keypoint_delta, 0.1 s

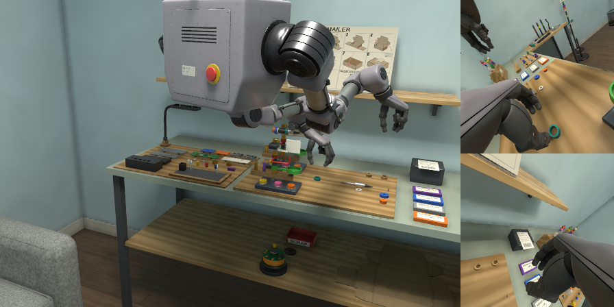R 601 342 1427, 3 100 0, 96 -3 28, 30, tips 15 24 125, 22 69 125, 5 69 125, -11 40 66, -27 38 59. L 368 508 1509, 5 100 -7, -86 8 50, 43, tips 15 -18 124, 23 -75 125, 5 -76 125, -11 -40 66, -27 -37 59. Base. Camera 1377, 1 30 95, 100 -2 0

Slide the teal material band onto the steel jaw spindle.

R500500500504500501496500499t501501500i500500500m500500500r500500500l500501499 L503528492500496511481505517t500490499i500506499m500506499r500500498l500499499 B500500500
